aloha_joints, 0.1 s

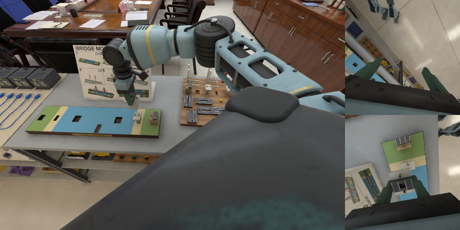R joints 112 24 -107 69 100 -78 -5, 589 -172 964, -1 0 -100, -75 66 1, 50. L joints 127 64 -79 121 -67 110 -119, 358 303 1182, 0 0 -100, 0 100 0, 110. Torso joints 474. Base. Head -38 51. Camera 127 -47 1389, 50 -39 -78, -61 -79 0
[2.212, 1.126, -1.380, 2.109, -1.175, 1.913, -2.073, 1.00, 1.959, 0.415, -1.867, 1.211, 1.748, -1.360, -0.091, 0.45, 0.474, 0.000, 0.000, 0.000, -0.661, 0.891]

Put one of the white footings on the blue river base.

[2.216, 1.126, -1.377, 2.109, -1.172, 1.915, -2.072, 1.00, 1.905, 0.228, -1.864, 0.975, 1.761, -1.349, -0.135, 0.36, 0.473, 0.000, 0.000, 0.000, -0.661, 0.891]
